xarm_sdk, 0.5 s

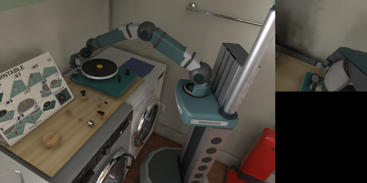R 772 -254 949, 15 19 -97, 77 -63 0, 23, tips 15 21 124, 15 73 126, 6 44 74. Base. Camera 427 886 1678, -5 -80 -60, -100 0 9
arm.set_servo_cartesian([772.3, -254.5, 948.5, -179.9, -13.9, 50.6])
arm.set_gripper_position(202)
arm.move_thumb(14.6, 20.7, 124.1)
arm.move_index(15.1, 73.3, 125.7)
arm.move_middle(6.4, 43.6, 74.3)
base.move(0.0, 0.0, 0.0)

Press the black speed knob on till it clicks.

arm.set_servo_cartesian([772.3, -255.4, 923.6, -179.9, -13.9, 50.6])
arm.set_gripper_position(203)
arm.move_thumb(14.8, 20.5, 124.2)
arm.move_index(15.0, 73.4, 125.6)
arm.move_middle(6.4, 43.7, 74.8)
